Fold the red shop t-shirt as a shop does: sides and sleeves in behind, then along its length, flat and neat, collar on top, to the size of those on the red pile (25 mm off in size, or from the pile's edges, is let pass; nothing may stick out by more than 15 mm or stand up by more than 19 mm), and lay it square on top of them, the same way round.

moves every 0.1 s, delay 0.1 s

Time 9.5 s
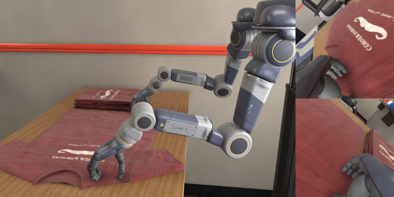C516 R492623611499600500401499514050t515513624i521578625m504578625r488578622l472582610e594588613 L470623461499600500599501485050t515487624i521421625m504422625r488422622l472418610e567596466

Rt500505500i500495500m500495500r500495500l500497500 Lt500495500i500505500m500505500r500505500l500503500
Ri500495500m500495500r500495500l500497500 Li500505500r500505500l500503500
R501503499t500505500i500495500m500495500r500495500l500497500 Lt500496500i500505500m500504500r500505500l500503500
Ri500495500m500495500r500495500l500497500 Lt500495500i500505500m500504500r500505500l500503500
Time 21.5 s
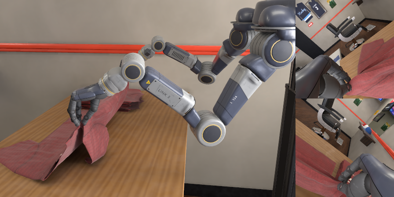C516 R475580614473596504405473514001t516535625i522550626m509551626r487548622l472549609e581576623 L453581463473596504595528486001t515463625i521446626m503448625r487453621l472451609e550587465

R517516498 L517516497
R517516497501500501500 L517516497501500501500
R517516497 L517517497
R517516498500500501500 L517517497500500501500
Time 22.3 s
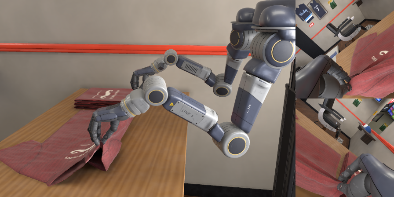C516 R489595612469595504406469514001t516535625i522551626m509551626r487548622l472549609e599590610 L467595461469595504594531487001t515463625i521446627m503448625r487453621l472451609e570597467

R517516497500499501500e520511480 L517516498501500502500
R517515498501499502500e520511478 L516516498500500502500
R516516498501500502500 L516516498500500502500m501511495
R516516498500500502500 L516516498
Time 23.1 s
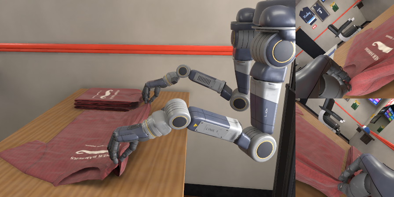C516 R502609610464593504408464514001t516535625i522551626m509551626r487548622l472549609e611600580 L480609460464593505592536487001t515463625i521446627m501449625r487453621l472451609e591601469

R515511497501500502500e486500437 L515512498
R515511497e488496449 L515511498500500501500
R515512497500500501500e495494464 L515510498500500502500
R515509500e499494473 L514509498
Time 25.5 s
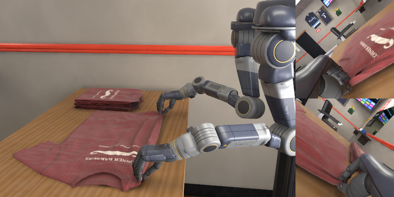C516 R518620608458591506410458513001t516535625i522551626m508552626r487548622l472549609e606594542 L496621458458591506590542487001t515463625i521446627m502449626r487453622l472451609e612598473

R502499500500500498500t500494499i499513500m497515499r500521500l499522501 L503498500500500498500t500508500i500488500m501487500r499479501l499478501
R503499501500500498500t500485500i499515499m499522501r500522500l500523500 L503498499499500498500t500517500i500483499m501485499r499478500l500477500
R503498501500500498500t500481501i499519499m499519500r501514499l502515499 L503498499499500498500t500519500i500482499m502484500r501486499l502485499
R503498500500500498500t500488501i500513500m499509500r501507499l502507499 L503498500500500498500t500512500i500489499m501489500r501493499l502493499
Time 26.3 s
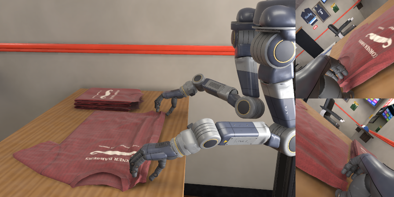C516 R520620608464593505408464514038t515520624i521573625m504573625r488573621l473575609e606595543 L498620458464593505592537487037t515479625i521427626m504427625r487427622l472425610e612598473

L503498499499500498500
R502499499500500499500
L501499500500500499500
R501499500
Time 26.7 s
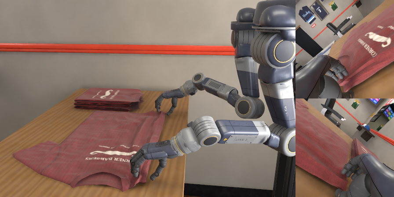C516 R521620608466594505407466514037t515521624i521573625m504573625r487573621l473575609e606595543 L499620457466594505593534487037t515479625i521428625m504427625r487427622l472425610e611598473

hold
hold
R501490500499500498500t500495500i500505500m500505500r500505500l500505500 L501491501500500498500t500505500i500495500m500495500r500495500l500495500
R500481500499499495500 L501481501500500496500
R499475501499499493500 L500475500499500494500
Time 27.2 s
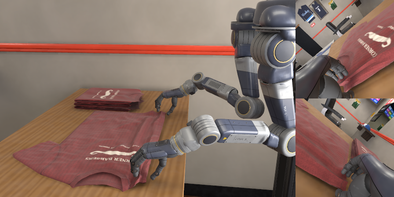C516 R521617608468595504406468514041t515519624i521575625m504576625r487576621l472578609e607596548 L499617458468595505594532487041t515481625i521425626m504425625r487425622l472422610e608599472

R497472501499500493500m500501500 L499472500499500492500r500498500
R494471501498500492500 L494470502499500491500
R490471501498500491500 L489470502499500491500
R484473503499500490500e494494595 L482471502498500491500
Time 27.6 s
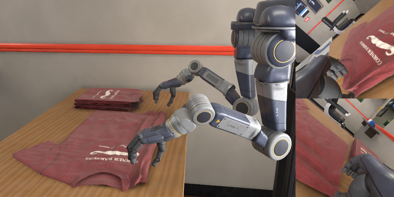C516 R519605608480598503403480513047t515516624i521578625m504578625r487578621l472580609e609600576 L497605458480598503597521486046t515484625i521423625m504423625r487422622l472420610e592601469

R477473503498500491500e476483588 L477473503498500491500
R471474503498500492500 L472475504499500491500
R469477504499500493500 L470478504499500492500
R471481504499500494500 L472482503499500494500
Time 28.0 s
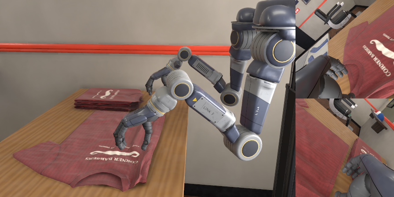C516 R508594610494600501401494513047t515516624i521578625m504578625r487578621l472580609e596591609 L486594459493600501599507486047t515484625i521423625m504423625r487422622l472420610e566596466

R476485503499500495500 L476486502499500495500
R486491501 L486491501500500497500
R496496500
hold
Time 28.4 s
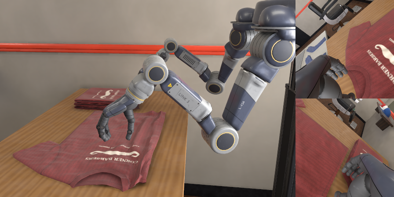C516 R499589610500600500401500513047t515516624i521578625m504578625r487578621l472580609e587584616 L478589460500600500599500486047t515484625i521423625m504423625r487422622l472420610e556591465

hold
R501500500
hold
L500501500
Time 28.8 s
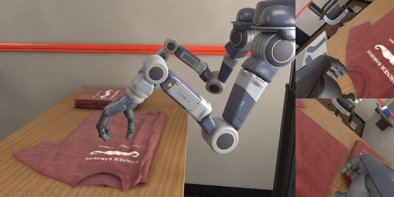C516 R499589611500600500401500513047t515516624i521578625m504578625r487578621l472580609e587585615 L478589460500600500599500486047t515484625i521423625m504423625r487422622l472420610e557591465

R501500500 L500501499
hold
hold
hold
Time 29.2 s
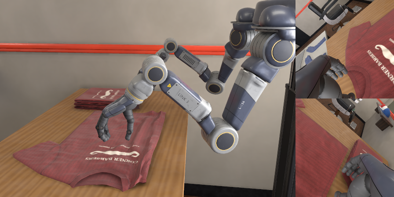C516 R499589611500600500401500513047t515516624i521578625m504578625r487578621l472580609e587585615 L478589460500600500599500486047t515484625i521423625m504423625r487422622l472420610e557591465

R492500501t500503500i500499500m500499500r500498500l500498500 L492500501t500497500i500501500r500503500l500502500
R482501502t500512498i500494499m500497499 L482501503t500488498i500506499m500502499
R476503502500501500500t500505500i500497500m500498500r500498500l500498500 L475503504500501500500t500494499i500503500m500501500r500502500
R473505503t501513498i500492499m500496499 L471505504t501487498i500507499m500504500
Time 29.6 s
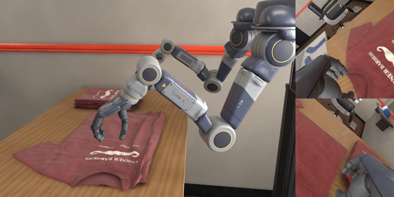C516 R493590612500600500401500514036t515524623i521574625m504576625r487576621l472578609e582582617 L471590461500600500599500486036t515476623i521427625m504424625r487424622l472422610e553589465

R470507503t500495501i500502500m500499500 L469507504t500505501i500498501m500501501
R469510503e481488503 L468510505i500498500
R469513503500501500500m500501501e481488502 L468513505
R470515503 L468515505
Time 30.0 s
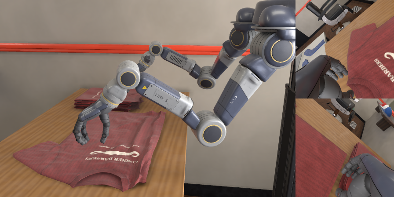C516 R479595613501600499401501515040t515520624i521575625m504575625r487576621l472578609e574577618 L456595464500600500599500485040t515480624i521426625m504425625r487424622l472422610e546584465

R471517503 L469517505500501500500
R473519503501501501500 L471519505
R475521503 L474520504
R478521503 L477521504
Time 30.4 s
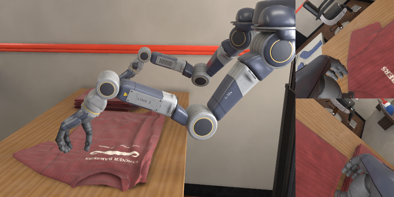C516 R466603615501600500401501516041t515519624i521575625m504575626r487576621l472578609e567574615 L443603466501600500599499484041t515481624i521425625m504425626r487424622l472422610e540579466

R482522502 L480522504
R485522502 L483523503
R489523502 L487523502
R491523501 L490523502
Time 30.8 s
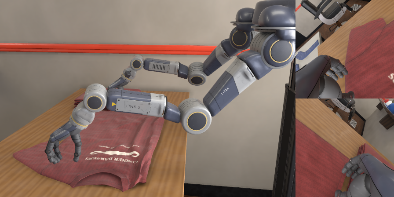C516 R459614616501600500401501516041t515519624i521575625m504575626r487576621l472578609e562573612 L435614467501600500599499484041t515481624i521425625m504425626r487424622l472422610e536575466

R494521500 L493521502
R496517501 L494517501
R499510500 L497509501
R500502500 L501502500
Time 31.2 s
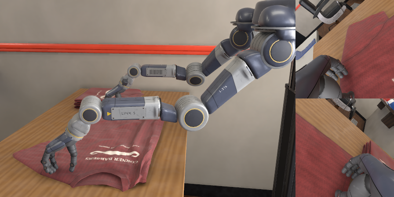C516 R456621616500600500401500516041t515519624i521575625m504575626r487576621l472578609e560573610 L431621468501600500599499484041t515481624i521425625m504425626r487424622l472422610e534573466

hold
hold
hold
hold
R502498499
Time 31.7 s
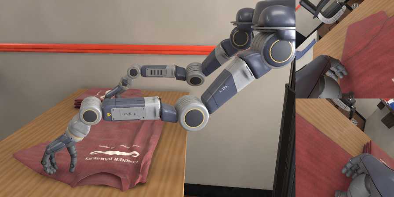C516 R456621616500600500401500516041t515519624i521575625m504575626r487576621l472578609e560573610 L432621468500600500599500484041t515481624i521425625m504425626r487424622l472422610e535573466

L502498500
hold
hold
hold
R501500500 L501501500
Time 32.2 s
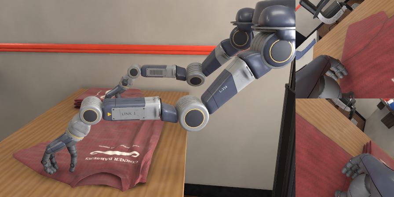C516 R456621616500600500401500516041t515519624i521575625m504575626r487576621l472578609e560573610 L432621468501600500599500484041t515481624i521425625m504425626r487424622l472422610e535573466

R501501500 L501502499
R501502499 L501503499
R501503499 L501503500
R501503499 L502504500
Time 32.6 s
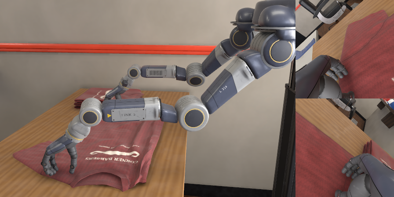C516 R456622616500600500401500516041t515519624i521575625m504575626r487576621l472578609e560573610 L432623468501600500599500484041t515481624i521425625m504425626r487424622l472422610e535573466

R501502500 L502504500
R501502500 L502504500
R501502499 L502505500
R501503499 L502507500t500501500
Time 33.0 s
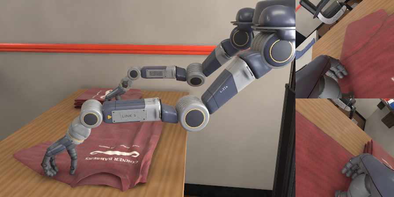C516 R456623616500600500401500516041t515519624i521575625m504575625r487576621l472578609e560573610 L432623468500600500599500484041t515481624i521425625m504425625r487424622l472422610e535573466

R501504499
Rt500499500 L502508500i500499501
Ri500500501 Lm499499500
Li500498501
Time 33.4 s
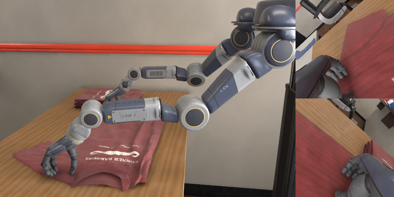C516 R456623616500600500401500516041t515519624i521575625m504575625r487576621l472578609e560573609 L431623468499600500599501485041t515482624i521427625m504426625r487424622l472422610e534573466

hold
Lt500499500
Rm500501500 Li500497500
Rt500505500i500494500m500495500r500495500l500495500 Lt500495500i500505500m500504500r500505500l500504500
L503507499
Ri500493500m500495500r500495500l500495500 L503507499499501499500m501504500r500505500l500504500
Rt500504500i500493499m500495500r500495500l500495500 Lt500495500i500506500m501504500r500505500l500504500
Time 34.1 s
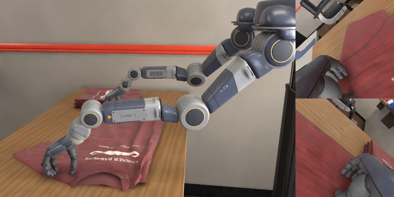C516 R456623616499600500401499516034t515522624i521571626m504571625r487572621l472573609e560573609 L431623468499600500599501484036t515480624i521429626m504429625r487429622l472426610e534573466

R502503500t500504500i500493499m500495500r500495500l500495500 L503507500500500499500i500506500m500504500r500505500l500505500
Rt500504500i500494500m500495500r500495500l500495500 Lt500495500i500506500m500504500r500505500
Rt500505500i500495500m500495500r500495500l500495500 Lt500495500i500506500m500504501r500505500l500505500
Rt500505500i500495500m500495500r500495500l500495500 Lt501494500i500507500m500504501r500505500l500506500
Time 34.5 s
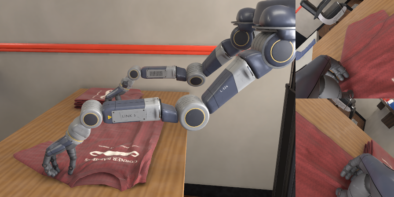C516 R456623616500600500401500516025t515524625i521564626m504565625r487566621l472568609e560573609 L431623468499600500599501484028t514477625i521434626m504433625r487434622l472431610e534573466

Rt500506500i500494500m500495500r500495500l500495500 Lt501494500i500507500m500505500r500505500l500506500
Rt500506500i500495500m500495500r500495500l500495500 Lt500494500i500508500m500506500r500505500l501506500
Rt500506500i500494500m500495500r500495500l500495500 Lt500494500i500508500m500506500r500505500l501506500
R502504500t500506500i500494500m500495500r500495500l500495500 Lt500494500i500508499m500506500r500505500l500506500
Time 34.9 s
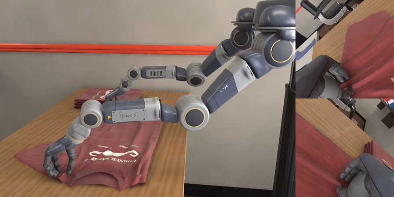C516 R456623616500600500401500516014t515529625i521558626m504559625r487559622l472561609e560573609 L431623468499600500599501484016t515471625i521441627m504439626r487441622l472438610e534573466

Rt500507499i500493499m500495500r500495500l500495500 Lt500494500i500508499m500506500r500505500l500506500
R502503500t500508499i500493499m500495500r500495500l500495500 Lt500493500i500502499m500506500r500505500l500506500
Rt500508499i500493499m500495500r500495500l500495500 Lt500492499i500501499m500506499r500505500l500506499
Ri500494499m500495500r500495500l500495500 Lt500497499i500500499m500506499r500506500l500506499
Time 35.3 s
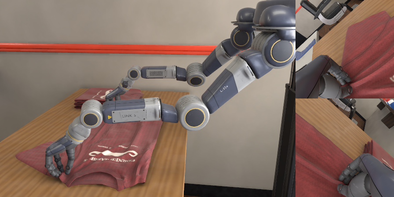C516 R456623616500600500401500516003t515534625i521552626m504553626r487553622l473555609e560573609 L431623468499600500599501484005t515467626i521448626m504446626r487447622l472446610e534573466

R501504500t500502500m500494500r500495500l500494500 L503507499m500506500r500505500
Rt500510497i499494498m500497498r500496500 Li500498500m500506500
Rt502525491i499488495m501494496 Lt501482495i499510497m500503498
R502504500t504537482i498481491m501491494 Lt503468488i498516493m501505496
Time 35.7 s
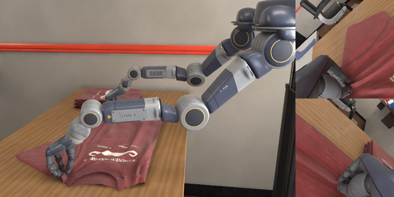C516 R456623616500600500401500516000t516535625i521550625m504550625r487548622l473549610e560573609 L431623468499600500599501484003t515468625i521449626m504451626r487452622l472451609e534573466

Rt504540480i497479490m501491495 Lt505458480i498522490m501508494
R501503500
Lt504459480m501510494
hold
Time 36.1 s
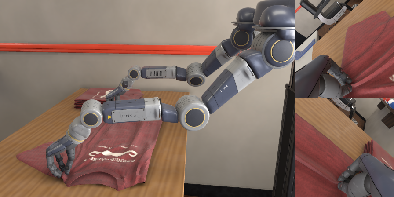C516 R456623616500600500401500516000t516537625i522550625m506549625r487547622l473549609e560573609 L432623468499600500599501484000t515465625i521451625m504449625r487452622l472451609e534573466

Li497521489m500511494
L502506499
Li497522489
Lm503510495
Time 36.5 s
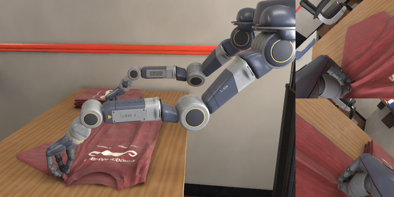C516 R456623616500600500401500516000t516537625i522550625m506549625r487547622l473549609e560573609 L432623468499600500599501484000t515465625i522450626m501450625r487452622l472451609e534573466

R501504500 L502505500
hold
R501503500
hold
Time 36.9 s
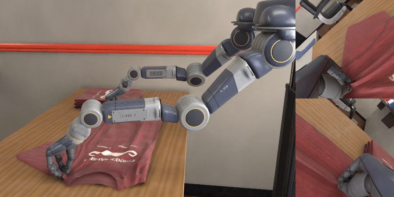C516 R456623616500600500401500516000t516537625i522550626m506549625r487547622l473549609e560573609 L432623468499600500599501484000t515464625i522450626m504449626r487452622l472451609e534573466

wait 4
L502506500
hold
hold
R503500500 L504502499
R505496500 L507498499
R507492500 L508495499
R508488500t503535483i497480491m499492496 L509490498
R509487500t503534483i497481491 L510487498
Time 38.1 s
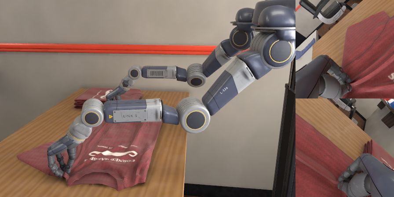C516 R458621616500600500401500516000t516537625i522550626m506549625r487547622l473548609e562574611 L433622468500600500599500484000t515464625i522450626m504449626r487452622l472451609e537576466

R509486499 L510486498
R510486499t504535482i497480490 L510486498
R511486499t504536482 L510486497500500499500
R512485499m500491495 L512485497
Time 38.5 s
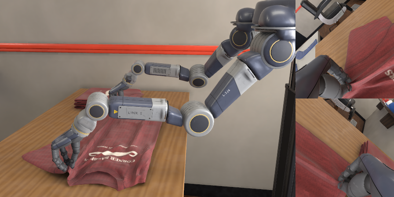C516 R462614616500600500401500516000t516538625i522551626m505549625r487547622l473548609e566576612 L438615467500600500599500484000t515464625i522450626m504449626r487452622l472451609e539578466

R513484498t504536481i497478489 L513484497500500500500
R514484498500500501500t504537481 L514484497500500501500
R514484498t504537480i497477489 L515483497
R516483497 L516483497
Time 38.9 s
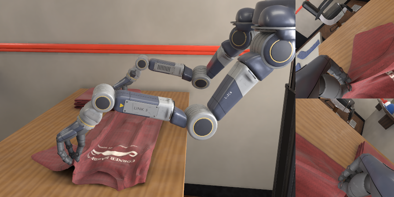C516 R467608615499600500401499516000t516538625i521551626m504548625r487547622l473548609e570578613 L443609466499600500599501484000t515464625i522450626m504449626r487452622l472451609e543582466

R517483497500500501500 L517483497501500501500
R517483497 L518484497
R518483497500500501500 L518483497
R519483497e509502505 L518482497500500500500
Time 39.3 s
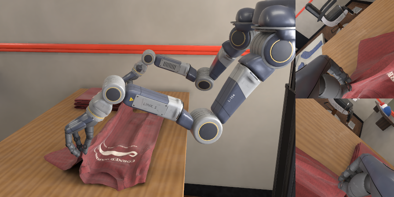C516 R475600614497600500401497516000t516538625i521551626m503548625r487547622l473548609e574580614 L451601465498600501599502484000t515464625i522450626m504449626r487452622l472451609e546584466

R520482497 L519482496500500501500
R520482497500500501500 L520483496
R520483496 L520483497500500501500
R520483496 L520483497
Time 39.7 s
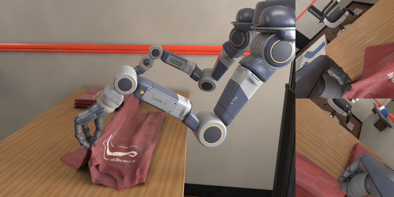C516 R482594613496600500401496516000t516538625i521551626m503548625r487547622l473548609e579582615 L458594463496600501599504484000t515464625i522450626m504449626r487452622l472451609e549587465

R520483497500500501500 L520484496
R520483497 L520483496500501501500
R521484496500500501500 L520484496
R521484496 L520484496501500501500
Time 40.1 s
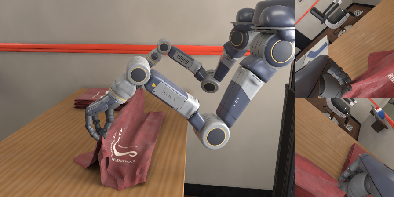C516 R491586611494600501402494516000t516538625i521551626m503548625r487547622l473548609e582583615 L467587462495600500598505484000t515464625i522450626m504449626r487452622l472451609e551588465

R520484497500500501500 L520484497
R520484497 L520484497500500501500
R520485497501500501500 L520485496500500502500
R520486496501500502500e507499503 L520486496
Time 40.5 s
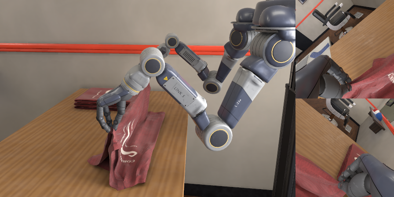C516 R500580610493600501402493517000t516538625i521551626m503548625r487547622l473548609e585584615 L475580461493600501598508484000t515464625i522450626m504449626r487452622l472451609e553589464

R520486496 L520486496500500501500
R519487497500499501500 L519486497500500501500
R518487498 L518488497
R518488497500500501500 L518488497501500501500
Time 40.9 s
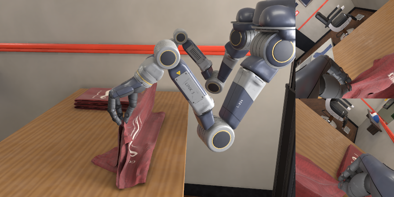C516 R508574609490600502402490516000t516538625i521551626m503548625r487547622l473548609e587584616 L483574459491600501598510484000t515464625i522450626m504449626r487452622l472451609e553589463

R517488497 L517488497
R517489497500500501500 L517489497500500501500
R516489497500500501500 L516490496500500501500
R515491497500500501500 L515491497
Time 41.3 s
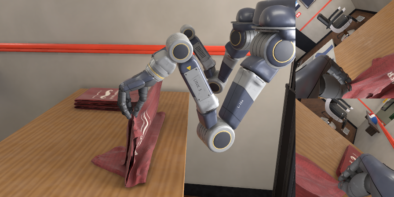C516 R516569607488599502402488516000t516538625i521551626m503548625r487547622l473548609e589584617 L491569458488599502598512484000t515464625i522450626m504449626r487452622l472451609e553589463

R514491498 L514491497500500501500
R513492498 L512491498e501499487
R512493498500500501500 L511492498e504499476
R511494498 L511494497e506499474
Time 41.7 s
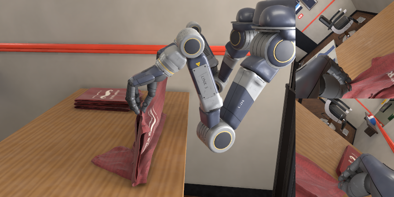C516 R520566607487599502402487516000t516538625i521551626m503548625r487547622l473548609e590584617 L496566457487599502598513484000t515464625i522450626m504449626r487452622l472451609e554589457

R509494498 L510495498501500501500e506499477
R505496499 L506497499e504499486
hold
hold
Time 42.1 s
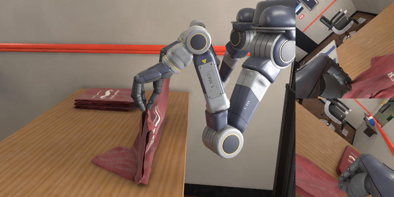C516 R523564606487599502402487516000t516538625i521551626m503548625r487547622l473548609e590583618 L499564457486599502598514484000t515464625i522450626m504449626r487452622l472451609e555588451

hold
hold
R502499500
hold
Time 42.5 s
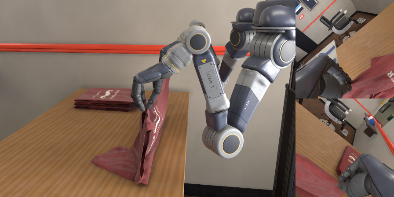C516 R523564606487599502402487516000t516538625i521551626m503548625r487547622l473548609e590583618 L499564457487599502598514484000t515464625i522450626m504449626r487452622l472451609e555588451

hold
hold
hold
hold
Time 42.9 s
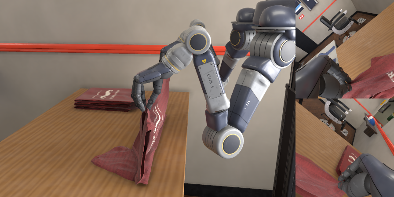C516 R523564606487599502402487516000t516538625i521551626m503548625r487547622l473548609e590583618 L499564457487599502598514484000t515464625i522450626m504449626r487452622l472451609e556589451

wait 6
R498501500 L498500500500500499500
R495502501 L495502501
R493503501 L493503501
R492504501500500499500 L493504501499500499500
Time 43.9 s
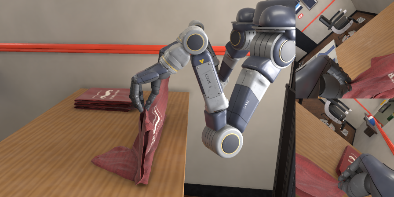C516 R521565606487599502402487516000t516538625i521551626m503548625r487547622l473548609e589584618 L497565457488599502598513484000t515464625i522450626m504449626r487452622l472451609e555588451

R491505501 L492504501
R491505501 L491504502
R490506502501500499500 L491506502500500499500
R490506502 L490507501
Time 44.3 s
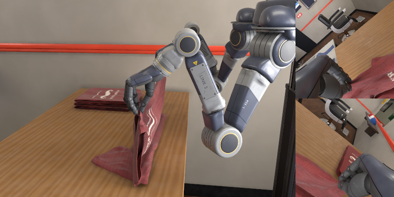C516 R516568607489599502402489516000t516538625i521551626m503548625r487547622l473548609e588584617 L492568458489599502598511484000t515464625i522450626m504449626r487452622l472451609e555588452

R489507502 L490507501500500499500
R489508502500499499500 L490508501
R490509501 L489509502
R490511501 L489510502500500500500
